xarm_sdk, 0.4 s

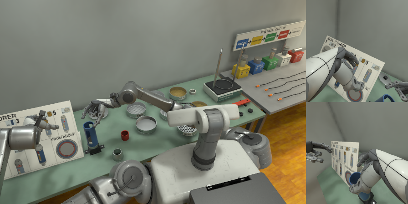R 514 354 967, -45 65 -61, 83 56 -1, 44, tips 12 10 134, 16 93 136, 7 47 80, -11 44 71. L 467 511 1032, 57 -48 -67, -64 -77 0, 62, tips 12 -12 134, 25 -90 136, 7 -90 135, -11 -43 71. Base. Camera -304 260 1711, 75 -20 -63, -26 -97 1
right.set_servo_cartesian([514.1, 353.9, 966.8, -178.7, -52.3, 122.8])
right.set_gripper_position(363)
right.move_thumb(11.9, 9.5, 133.9)
right.move_index(16.1, 92.8, 135.6)
right.move_middle(6.9, 47.4, 80.1)
right.move_ring(-10.6, 43.5, 70.8)
left.set_servo_cartesian([467.2, 511.4, 1031.6, 179.6, -47.9, -39.8])
left.set_gripper_position(507)
left.move_thumb(12.3, -11.9, 133.8)
left.move_index(25.3, -89.8, 135.6)
left.move_middle(6.8, -90.2, 135.4)
left.move_ring(-10.9, -43.4, 71.0)
base.move(0.0, 0.0, 0.0)

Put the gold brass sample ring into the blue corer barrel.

right.set_servo_cartesian([521.6, 277.4, 972.8, -179.2, -52.0, 118.9])
right.set_gripper_position(552)
right.move_thumb(8.7, -6.4, 134.0)
right.move_index(16.0, 108.6, 135.6)
right.move_middle(6.2, 47.4, 79.6)
right.move_ring(-10.6, 43.5, 70.9)
left.set_servo_cartesian([467.0, 510.8, 1031.7, 179.6, -47.9, -39.8])
left.set_gripper_position(509)
left.move_thumb(12.1, -11.9, 133.8)
left.move_index(25.4, -89.6, 135.6)
left.move_middle(6.9, -90.0, 135.4)
left.move_ring(-11.0, -44.0, 71.0)
